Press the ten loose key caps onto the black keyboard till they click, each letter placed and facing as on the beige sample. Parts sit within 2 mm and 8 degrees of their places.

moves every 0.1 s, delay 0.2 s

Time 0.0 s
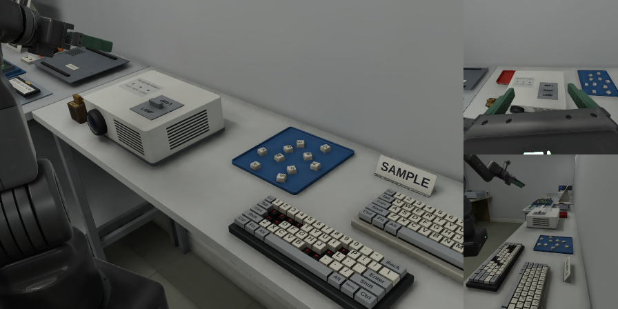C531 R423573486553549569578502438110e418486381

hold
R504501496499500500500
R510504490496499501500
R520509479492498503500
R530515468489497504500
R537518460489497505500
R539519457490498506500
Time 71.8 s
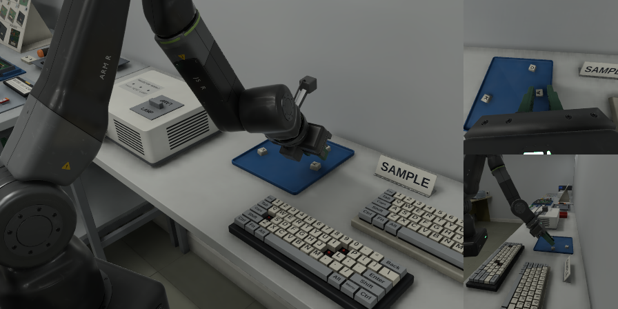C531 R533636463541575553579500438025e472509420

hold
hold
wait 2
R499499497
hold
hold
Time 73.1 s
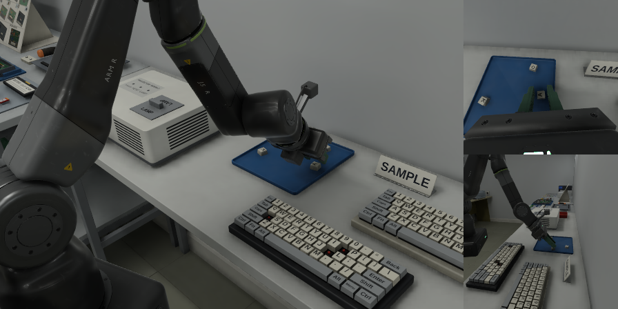C531 R533639463540575553579500439025e474512422

hold
hold
R499499499500500500474
hold
hold
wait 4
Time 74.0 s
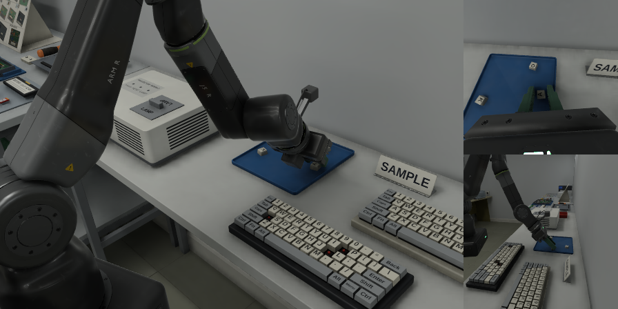C531 R533640463540575553579500439022e474512422

hold
R499493500501500499500
R498483500502500497500
R497476498502501498500
R497476496502503500500
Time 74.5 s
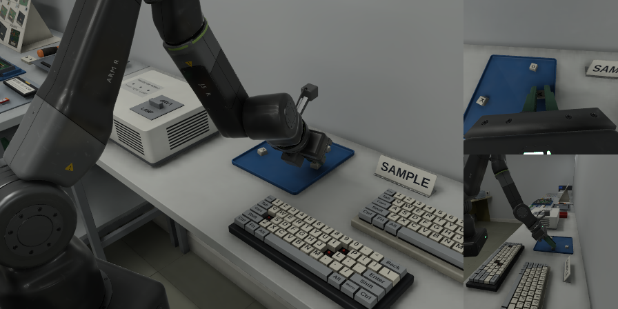C531 R532637463542573554579500439014e472510421

R495480490502509505500
R490485482501517513500
R486490476500524517500
R484495472498529518500
R484499474497528516500
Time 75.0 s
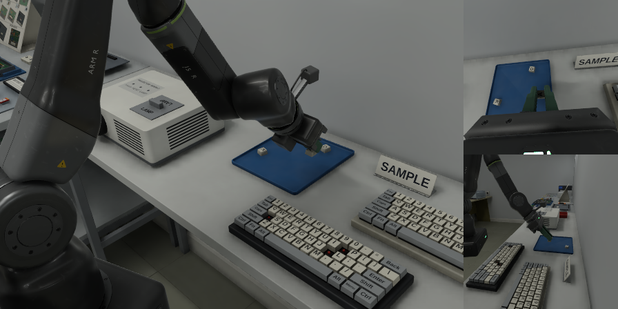C531 R529628456542579545561512422014e463502413

R486500478497524512500
R488501481497521509500
R489501482497520507500
R488500480497523506500
R485500477495527505500
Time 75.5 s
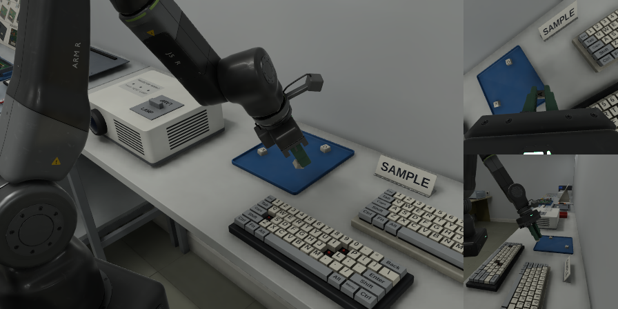C531 R522628443539590521517516403014e456498410

R483500474493530503500
R481500472492532501500
R480500470491533497500
R480501470489533493500
R480503472488530489500
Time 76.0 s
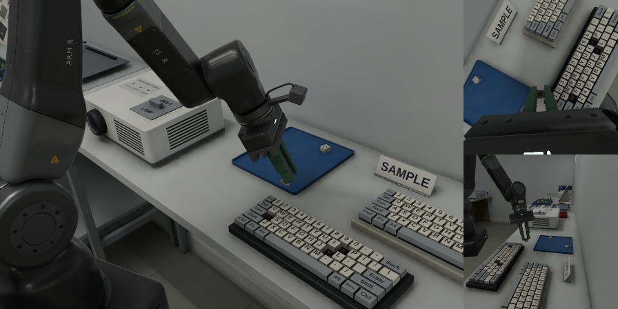C531 R514628428539591487461503408014e452496411

R480504473487526487500
R484506478489520488500
R489507485491513491500
R494505492495507495500
hold
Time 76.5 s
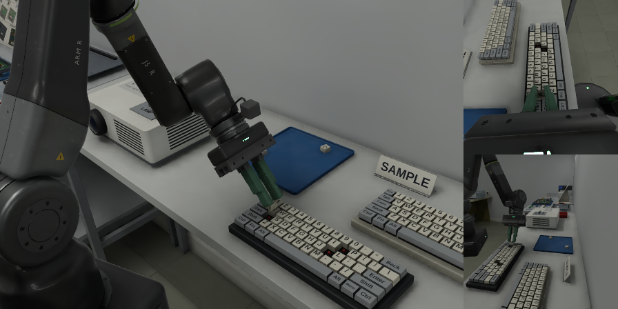C531 R506630415544576452426500432014e453502423

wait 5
R499500500
hold
hold
R500501499
R500504499
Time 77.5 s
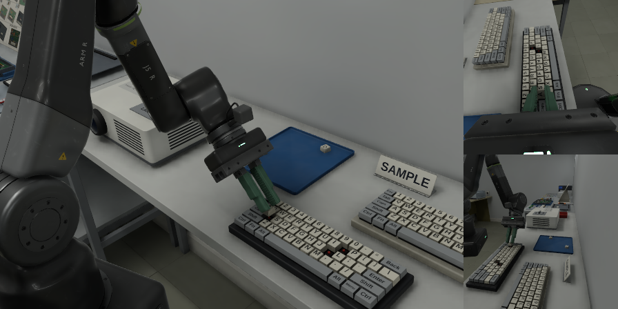C531 R505631415544574450425500434014e454503424

R499507499
R499507499
R499506500
R499504500
hold
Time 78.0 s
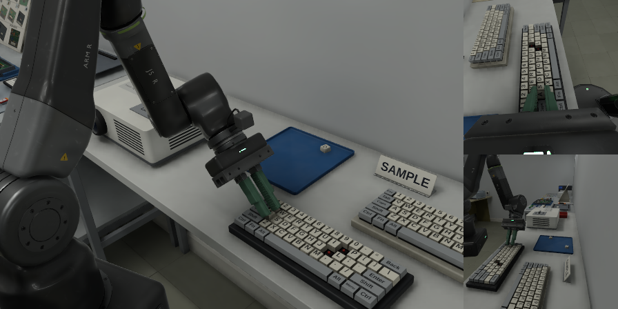C531 R505634415544574450425500434014e456505426

hold
R499499499500500500512
hold
hold
hold
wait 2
